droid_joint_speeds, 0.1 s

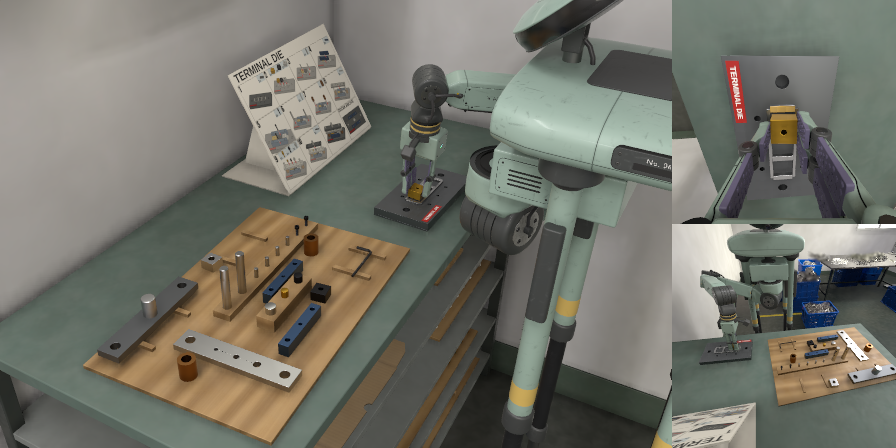R joints 110 101 -69 138 -74 94 -59, 478 -206 908, 8 -9 -99, 100 -1 8, 29. Torso joints 605. Base. Camera -77 1091 1707, 43 -72 -54, -86 -51 1

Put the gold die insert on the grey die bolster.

[0.01, -0.01, 0.00, 0.02, -0.01, 0.00, 0.01, 0.85, 0.000, 0.000, 0.000, 0.00]
